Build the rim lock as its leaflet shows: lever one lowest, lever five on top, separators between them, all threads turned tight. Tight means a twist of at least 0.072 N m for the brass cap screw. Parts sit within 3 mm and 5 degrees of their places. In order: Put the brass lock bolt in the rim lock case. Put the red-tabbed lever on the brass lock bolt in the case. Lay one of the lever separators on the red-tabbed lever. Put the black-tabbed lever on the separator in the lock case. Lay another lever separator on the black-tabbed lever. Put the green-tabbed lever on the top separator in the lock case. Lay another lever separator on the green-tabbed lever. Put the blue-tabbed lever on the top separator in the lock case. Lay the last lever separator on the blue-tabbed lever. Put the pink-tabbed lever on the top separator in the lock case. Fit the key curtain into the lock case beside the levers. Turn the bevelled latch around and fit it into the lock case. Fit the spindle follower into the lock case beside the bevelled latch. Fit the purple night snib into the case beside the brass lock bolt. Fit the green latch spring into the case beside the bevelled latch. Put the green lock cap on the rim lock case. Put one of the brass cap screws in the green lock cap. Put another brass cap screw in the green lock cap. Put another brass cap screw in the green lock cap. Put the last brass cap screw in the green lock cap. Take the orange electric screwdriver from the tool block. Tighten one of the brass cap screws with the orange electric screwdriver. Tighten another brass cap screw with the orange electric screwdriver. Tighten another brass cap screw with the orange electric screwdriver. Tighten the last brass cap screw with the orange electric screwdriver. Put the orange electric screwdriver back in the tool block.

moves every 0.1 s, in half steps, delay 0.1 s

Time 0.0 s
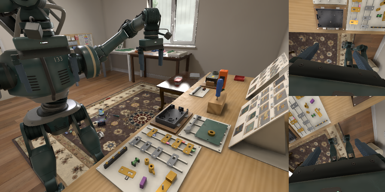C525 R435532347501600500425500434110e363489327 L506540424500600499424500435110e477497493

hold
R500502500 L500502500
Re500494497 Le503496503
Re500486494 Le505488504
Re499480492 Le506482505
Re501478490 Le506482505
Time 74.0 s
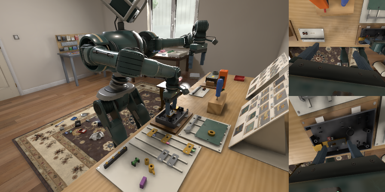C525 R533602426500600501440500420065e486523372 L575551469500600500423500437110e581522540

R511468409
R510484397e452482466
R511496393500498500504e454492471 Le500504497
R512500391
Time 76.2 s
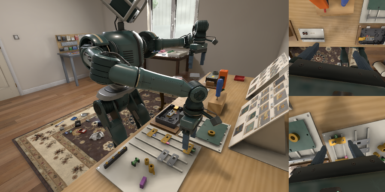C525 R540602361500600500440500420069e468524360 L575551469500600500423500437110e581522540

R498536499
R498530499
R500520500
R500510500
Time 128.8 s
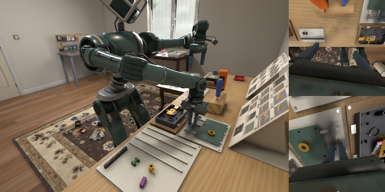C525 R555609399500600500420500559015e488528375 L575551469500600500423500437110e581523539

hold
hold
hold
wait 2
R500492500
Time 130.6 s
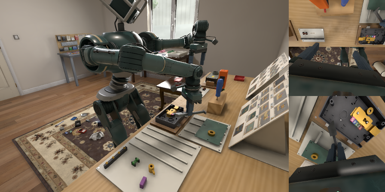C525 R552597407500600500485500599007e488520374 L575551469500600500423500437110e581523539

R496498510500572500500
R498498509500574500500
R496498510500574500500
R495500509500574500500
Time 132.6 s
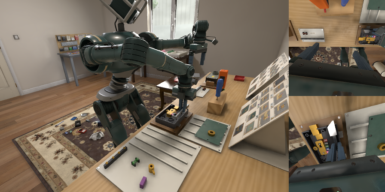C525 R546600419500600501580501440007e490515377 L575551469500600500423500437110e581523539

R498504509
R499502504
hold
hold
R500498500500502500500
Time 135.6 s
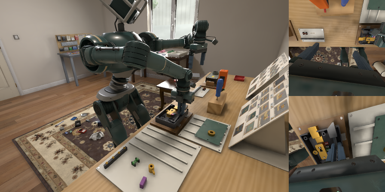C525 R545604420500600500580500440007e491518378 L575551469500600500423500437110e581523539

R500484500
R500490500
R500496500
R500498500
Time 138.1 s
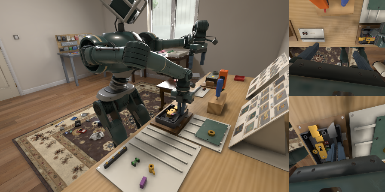C525 R545605420500600500581500442007e491518378 L575551469500600500423500437110e581523539

R501484498
R500484500
R500488500
hold
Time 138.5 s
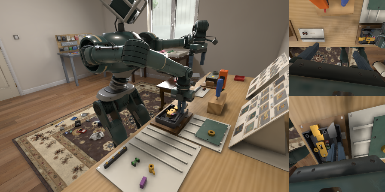C525 R545602420500600500581500442007e491517377 L575551469500600500423500437110e581523539

hold
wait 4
R500502500498498499500
R500506500
R502510501
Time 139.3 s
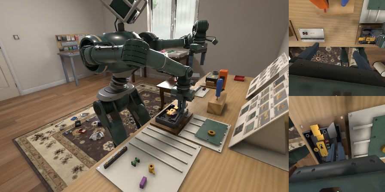C525 R545602420500600500581500442007e491516377 L575551469500600500423500437110e581523539

R500510500
R500510500
R500510500
R501510498
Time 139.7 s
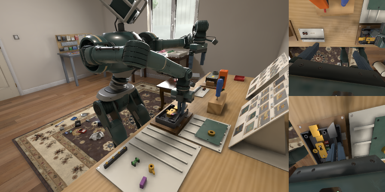C525 R545604420500600499582499442007e491518378 L575551469500600500423500437110e581523539

R501510498
R500500500500500500500
hold
hold
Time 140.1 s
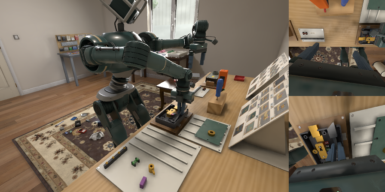C525 R545605420500600499582500442007e492518378 L575551469500600500423500437110e581523539

hold
R501500498
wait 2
R501496498
R501492498
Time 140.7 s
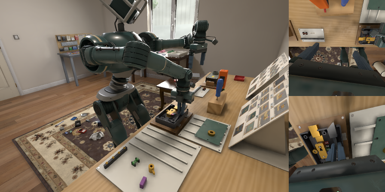C525 R545605420500600499582500442007e492518378 L575551469500600500423500437110e581523539

R501486498
R500484500
R499486502
hold
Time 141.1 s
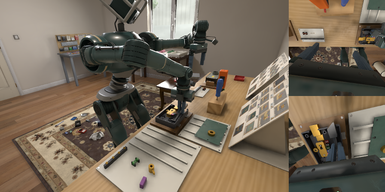C525 R545602420500600499582500442007e491517378 L575551469500600500423500437110e581523539

hold
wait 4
R500500500
R500504500501500498500
R501508498
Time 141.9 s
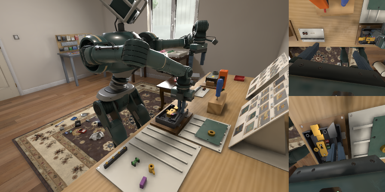C525 R545602420500600499582500442007e491516378 L575551469500600500423500437110e581523539

R500510497
R501510498
R500510500
R500510500
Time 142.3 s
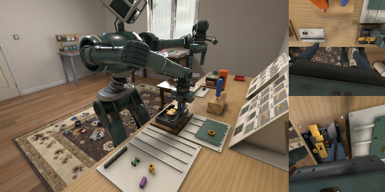C525 R545604420500600500581500442007e491518377 L575551469500600500423500437110e581523539

R501512498
R501512498
R501500498
hold
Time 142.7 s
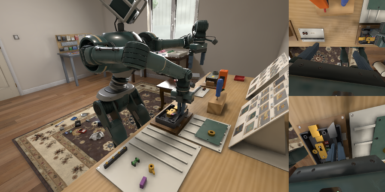C525 R545605420500600500582500442007e491518378 L575551469500600500423500437110e581523539

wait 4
R501498498
R501496498
hold
R501496498498502499500
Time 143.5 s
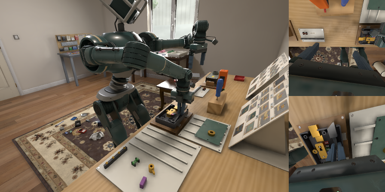C525 R545605420500600500581500442007e491518377 L575551469500600500423500437110e581523539

R501496498498504499500
hold
R500498500500502500500
hold
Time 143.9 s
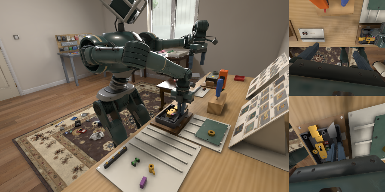C525 R545604420501600500580499440007e491518377 L575551469500600500423500437110e581523539

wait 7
R500500500
R500502500
R500504500
R500506500
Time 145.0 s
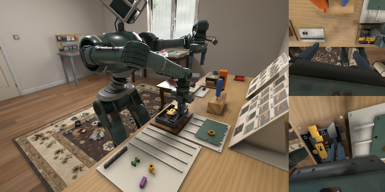C525 R545604420501600500580499440007e491518377 L575551469500600500423500437110e581523539

R500506500
R500510500
R500514500
R500500500
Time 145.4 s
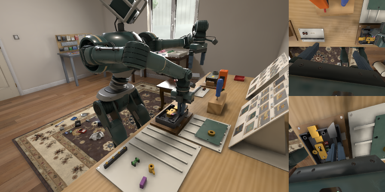C525 R545605420501600499580499440007e491518378 L575551469500600500423500437110e581523539

hold
hold
hold
hold
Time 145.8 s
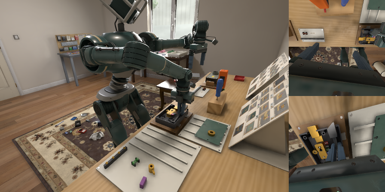C525 R545605420501600500580499440007e491518377 L575551469500600500423500437110e581523539

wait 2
R499502502
hold
R499504502
hold
R499504502501500498500
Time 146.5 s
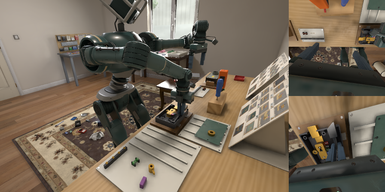C525 R545605420500600499580499440007e491518378 L575551469500600500423500437110e581523539

hold
hold
R497504500
hold
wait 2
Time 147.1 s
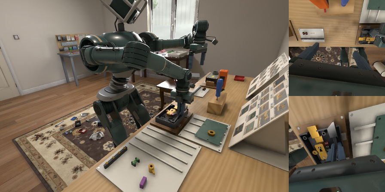C525 R545605420501600499580499440007e491518378 L575551469500600500423500437110e581523539

hold
R499504502
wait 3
R498504499
R500506500
R500508500
R500508500
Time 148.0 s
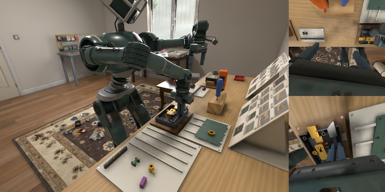C525 R545606420501600499580499440007e491519378 L575551469500600500423500437110e581523539

R500508500
R500508500
R500510500
R500510500
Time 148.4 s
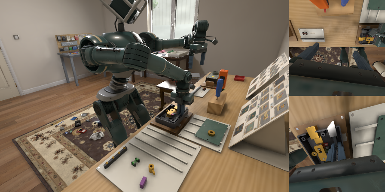C525 R545607420501600499580499440007e492520378 L575551469500600500423500437110e581523539

R500508500
hold
hold
hold
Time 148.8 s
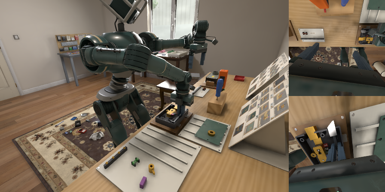C525 R545608420501600499580499440007e492520378 L575551469500600500423500437110e581523539

R500500500500500500500
hold
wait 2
R500500500500500500510
R500500500500500500503
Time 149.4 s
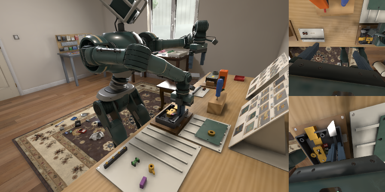C525 R545608420500600499580499440007e492520378 L575551469500600500423500437110e581523539

R500496500501500498500
R501486498
R501472498
R500458500
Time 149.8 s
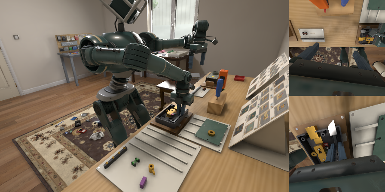C525 R545607420501600499580499440010e492520378 L575551469500600500423500437110e581523539

R494452492
R477460456
R458474421
R448488402
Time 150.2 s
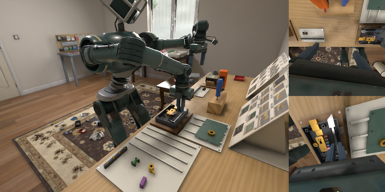C525 R542598414501600499580499440010e488515374 L575551469500600500423500437110e581523539

R446496400500500500518
R448500402502502501500
R446502400
R446502400e417496465
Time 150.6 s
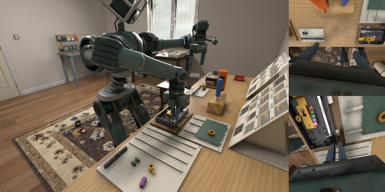C525 R531597393501600500579499439010e470513363 L575551469500600500423500437110e581523539

R448500402e423496473
R448500402e426500478
R446500400500502500500
R448500399
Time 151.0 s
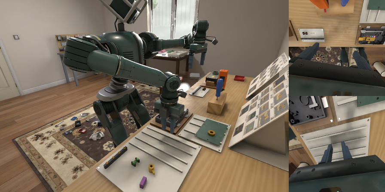C525 R519597372501600500579499439028e453513356 L575551469500600500423500437110e581523539

R448500399
R448502402
R448504404499502502500
R458510421
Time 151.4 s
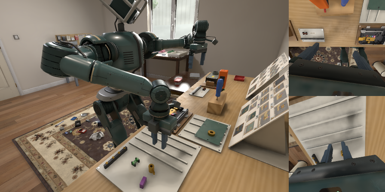C525 R508597351501600500579499438028e439515354 L575551469500600500423500437110e581523539

R469516438
R482518460500500500500e493506499
R487516475e497500500
R492510488
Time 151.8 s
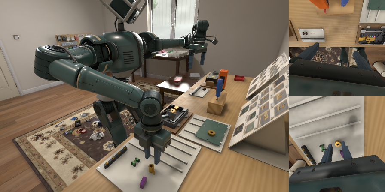C525 R502600339501600500578500438028e433517353 L575551469500600500423500437110e581523539

R498504493
hold
hold
hold
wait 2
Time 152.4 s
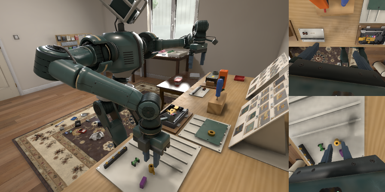C525 R501601338501600500578500438028e433517353 L575551469500600500423500437110e581523539

R498512499500498500500
R498524499
R498528499500498500500
R500524500
R501516498
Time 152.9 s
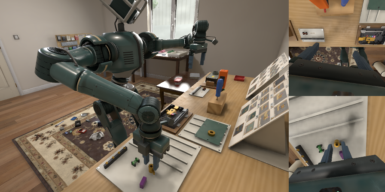C525 R501605338501600500579500439028e434519353 L575551469500600500423500437110e581523539

R500510500
R500504500
hold
R500500500500500500472
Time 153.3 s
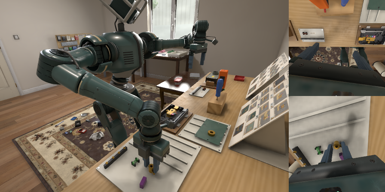C525 R501607338501600500579499439028e435520353 L575551469500600500423500437110e581523539

hold
hold
hold
hold
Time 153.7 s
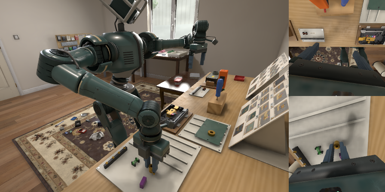C525 R501607338501600500579499439019e435520353 L575551469500600500423500437110e581523539

hold
R500490500
R500478500
R500466500
R500460506
R512454532
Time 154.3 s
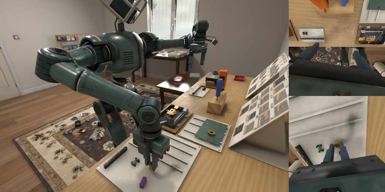C525 R501603338501600500579499439019e433519353 L575551469500600500423500437110e581523539

R524452561
R533468581
R533488590e530482502
R533500593
